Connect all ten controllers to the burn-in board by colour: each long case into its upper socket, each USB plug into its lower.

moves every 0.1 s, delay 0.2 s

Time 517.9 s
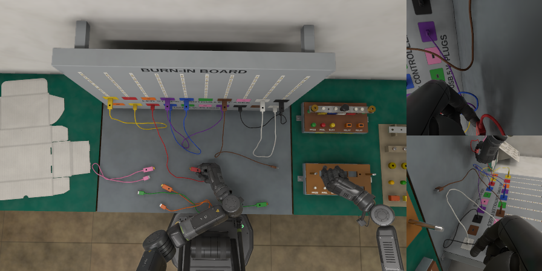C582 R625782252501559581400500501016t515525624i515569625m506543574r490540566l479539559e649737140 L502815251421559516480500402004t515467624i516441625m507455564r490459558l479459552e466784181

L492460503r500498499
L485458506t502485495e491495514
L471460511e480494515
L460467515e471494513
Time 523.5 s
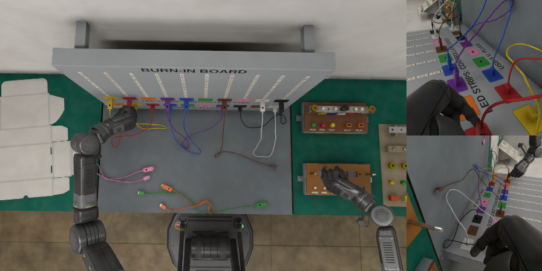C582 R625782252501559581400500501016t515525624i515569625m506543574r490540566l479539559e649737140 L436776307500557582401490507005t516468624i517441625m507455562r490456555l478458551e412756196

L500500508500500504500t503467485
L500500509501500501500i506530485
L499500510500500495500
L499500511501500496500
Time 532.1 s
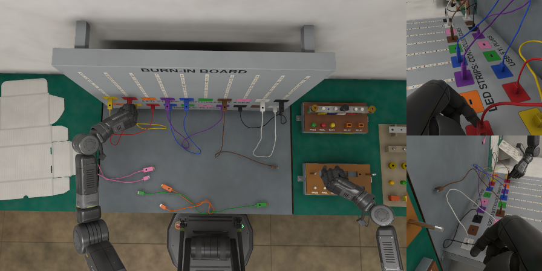C582 R625782252501559581400500501016t515525624i515569625m506543574r490540566l479539559e649737140 L437776308502557582400504499005t517469624i517442625m507455562r490456555l478458551e414758196

Rt500499500i500502500 Li506532482
Rt499491502i499511502 Lt503468486
Rt499478502i499523502
Rt500471500i500530499
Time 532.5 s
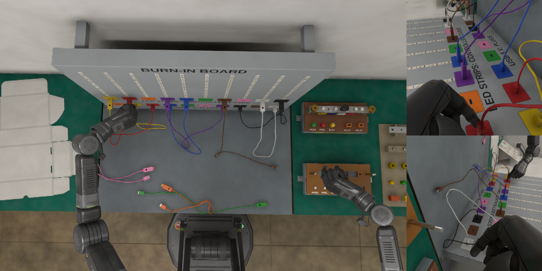C582 R625782252501559581400500501016t515525624i515570625m506544574r490540566l479539559e649737140 L437776308502557582400504499005t517469624i516443625m507455562r490456555l478458551e414758196

Rt501472497i501524496
hold
hold
hold
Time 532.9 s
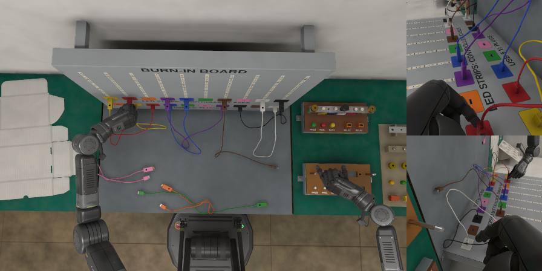C582 R625782252501559581400500501061t515496625i515600625m506544574r490540566l479539559e649737140 L437776308502557582400504499005t517469624i516442625m507455562r490456555l478458551e414758196

hold
R491496506t500510502i500495502 Lt502483495i503517493
R481492513t500516502i500489502 Lt499500500i500501500
R470487520t500515498i500489501 Lt500501500i500499500
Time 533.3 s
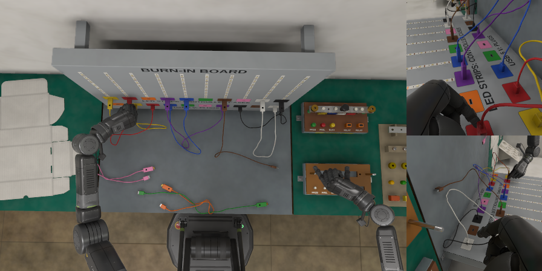C582 R625782252501559581400500501071t515488623i515606624m506544574r490540566l479539559e649737140 L437776308502557582400504499005t517469624i517442625m507455562r490456555l478458551e414758196

R464486523t500510494i500488497e509483528 L499499499t500501500i499499500
R460488523499501500500t500509488i500490491e508482532 L499494492t500501499i499498499
R459492520498503500500t500510485i500488484e506484532 L498488482t499502500i499498500
R465497513496507500500t501511488i501489486 L494483470t499506500i499491500m500501504r500502504l500501503
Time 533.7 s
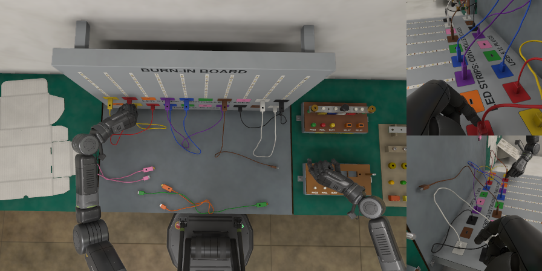C582 R613778260501559581400500501045t515507621i515589624m506544574r490540566l479539559e651733147 L437776308501557582400504499009t517471625i517440626m507455562r490456555l478458551e414758196

R475500505493511501500t501513493i501490491 L488483463t499504500i499492500m500500505r500501503
R480502500492513502500t501508498i501494498 L480487459t499502500m500501507r500502506l501502506e473493462
R482504499491515502500t500505498i501495498m500500499r500500499e494517508 L473493458500501501500m499500503r500501503l500501504e474491460
R483506498490516503500t500499500i500497500m500499500r500500501e489533505 L465499459m499502505l500500503
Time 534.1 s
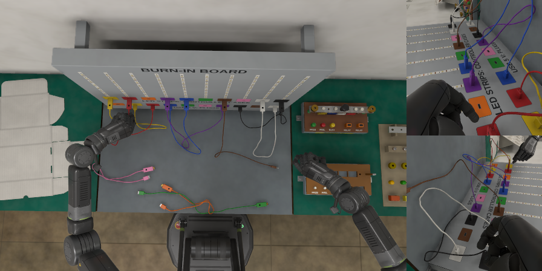C582 R601777265509565576401501512023t516521607i516574608m506544574r490540566l479539559e653727158 L434770297501557582400504499017t516476624i515432625m507455566r490458558l478459553e407758187

R486507499490518503500t500499500i500497500m500499500r500500501e486538505 L460503460499501501500r500502503l500500502
R488507498491519503500t500500501m500500501 L457506461m500501504
R488507498492520503500t500503499i500496499m500501500r500500499 L457507460499501501500r500501503
R489508497492520504500t500500499i500499500r500501500 L457508460m500499502l500500501
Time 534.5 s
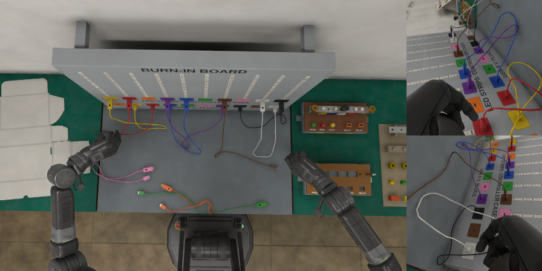C582 R595780263522574563405500533019t517522606i517570608m506543574r490540566l479540559e650737161 L420770281501557582400503500016t515476624i515431625m506457572r490460563l478460558e398755170

R489508496493520504500t500503499i500497499 L456508460499500502500r500499501
R489509496494520504500t501501500i500501500 L459510461499500502500r500499501
R490509496495520504500 L465514462l501501501
R490510496497520503500 L480520470r500500501
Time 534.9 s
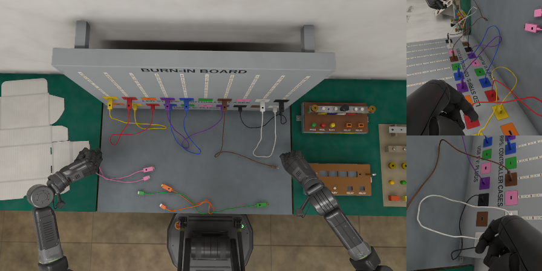C582 R591784261533581548418500557016t517525606i517568607m506544574r490541566l479540559e642750164 L403773265501558582400501500017t515476624i515431625m506457574r490460565l478460559e394752156

R491510496498521502500r500499500 L498524482499500500500
R491512496499521501500 L508519493
R491511497500521500500 L507510499
R491512497501520498500 L502502501
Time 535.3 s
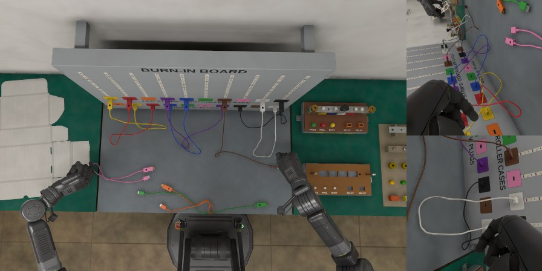C582 R588788259541585534437500577016t518525606i517569607m506544574r490540566l479540559e632763166 L397781254501558581400501501017t515476624i515431625m506457574r490460566l479461560e396755147

R492512498501520497500
R493513498502521495500
R494512498502520494500
R495513498502519492500
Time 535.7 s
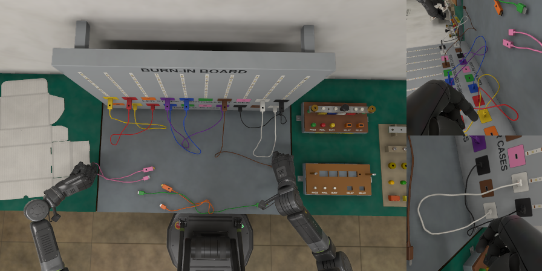C582 R584793257552583520464500593016t518525606i517569607m506544574r490540566l479540559e616775168 L398782254501559581400501501017t515476624i515431625m506457574r490460566l479461560e397756146

R495514498502519491500
R496515498501519491500
R496515499501519490500
R497515500500518489500
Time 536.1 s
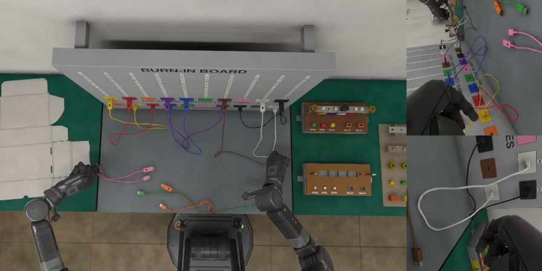C582 R582798256563577509486500599016t518525606i517569607m506544574r490540566l479540559e606780170 L398782254501559581400501501017t515476624i515431625m506457574r490460566l479461560e397756146

R497517499500518489500
R498518500499517490500
R499520500498516490500e478500517
R500519500498512492500e485499516
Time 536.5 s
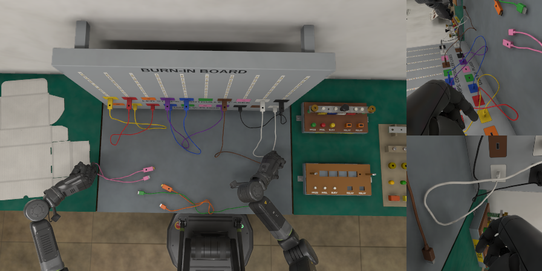C582 R581804255574567492511500599016t518525606i517569607m506544574r490540566l479540559e594783174 L398782254501559581400501501017t515476624i515431625m506457574r490460566l479461560e397756146

R501520500499509494500e489499511
R501520500499505497500
R501520500
R500514500
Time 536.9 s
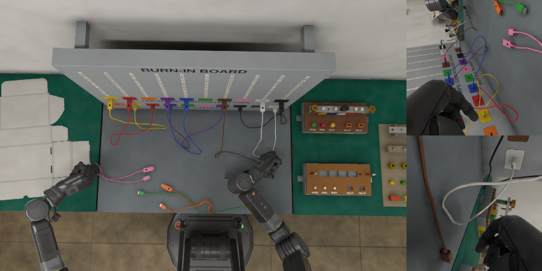C582 R581812254578559479527500596016t518525606i517569607m506544574r490540566l479540559e587783180 L398782254501559581400501501017t515476624i515431625m506457574r490460566l479461560e397756146

hold
R501501500
hold
hold
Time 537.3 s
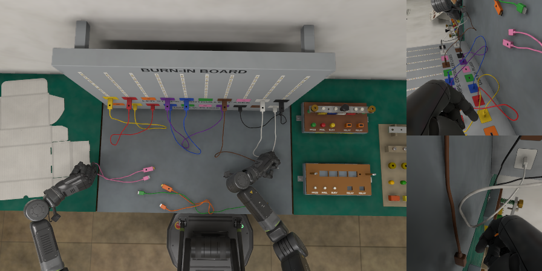C582 R581816254578559478527500596016t518525606i517569607m506544574r490540566l479540559e585784180 L398782254501559581400501501017t515476624i515431625m506457574r490460566l479461560e397756146

hold
hold
R501500501 L502499501
L503499501
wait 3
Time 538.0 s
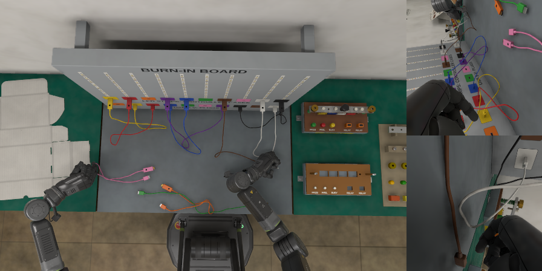C582 R581816254578559478527500596016t518525606i517569607m506544574r490540566l479540559e585783180 L398782255501559581400501501017t515476624i515431625m506457574r490460566l479461560e397756146

R502504503
R504508505
R504510505
R503509504
R502506506
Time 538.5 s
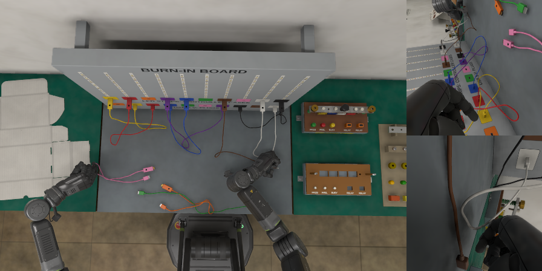C582 R582818255578559478527500596016t518525606i517569607m506544574r490540566l479540559e585783180 L398782255501559581400501501017t515476624i515431625m506457574r490460566l479461560e397756146

R503502509
R504500511
R504499511
R503499509
